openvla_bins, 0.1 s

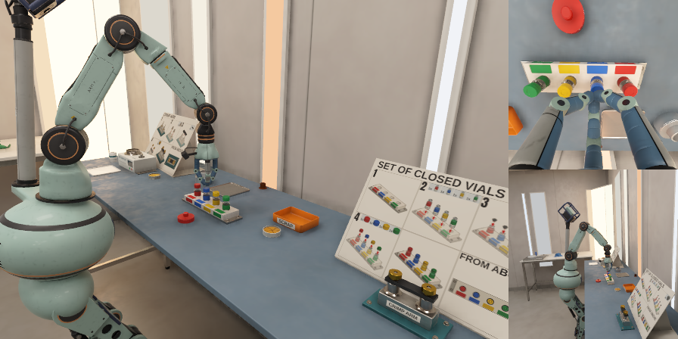R -174 45 1233, -2 96 28, -23 -27 93, 0, tips 0 -6 147, 7 3 146, -4 4 147. Base. Camera 491, 2 -96 -28

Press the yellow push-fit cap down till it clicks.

136 130 120 128 128 128 0 128 128 128 128 128 128 128 128 128 128 128 128
